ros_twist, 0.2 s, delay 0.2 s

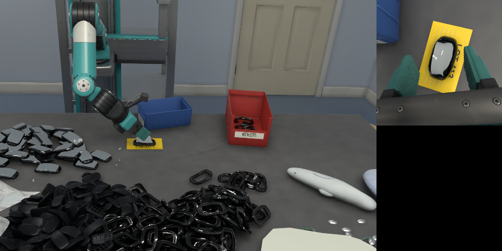R 654 94 61, -28 64 -72, 92 40 0, 66. Camera 1950 74 784, -87 13 -47, 11 99 6

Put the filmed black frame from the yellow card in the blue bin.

twist: {linear: {x: -0.004, y: 0.018, z: 0.011}, angular: {x: 0.00, y: 0.00, z: -0.62}}
gripper: {position: 0.066}
